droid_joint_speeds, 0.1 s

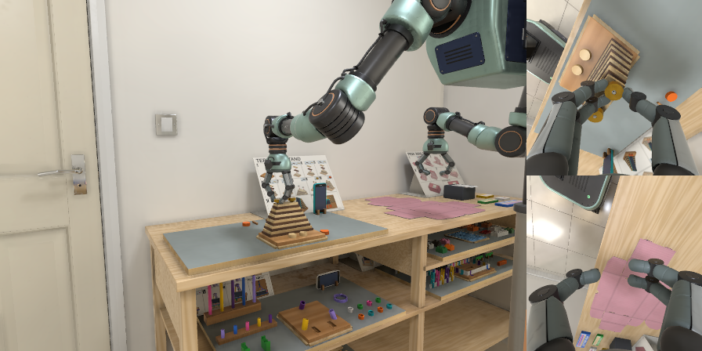R joints 4 -2 111 -2 -115 -31, 422 -229 192, 0 0 -100, 87 50 0, 35, tips 0 -26 130, 12 26 131, -12 25 131. L joints 3 37 92 37 -94 -139, 432 445 149, 0 0 -100, 77 64 0, 16, tips 0 19 145, 12 -16 147, -12 -12 146. Torso joints 870. Base. Camera -496 835 326, 93 -34 -10, -34 -94 -2

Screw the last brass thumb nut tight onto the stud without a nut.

[0.00, -0.01, -0.01, -0.02, 0.00, -0.01, 0.73, 0.000, 0.000, 0.000, 0.000, 0.000, 0.000, 0.000, 0.000, 0.000, 0.01, 0.00, -0.06, 0.03, 0.03, 0.99, 0.99, 0.000, -0.015, -0.010, 0.000, 0.013, -0.009, 0.000, 0.012, -0.004, 0.000, 0.000, 0.000, 0.00]
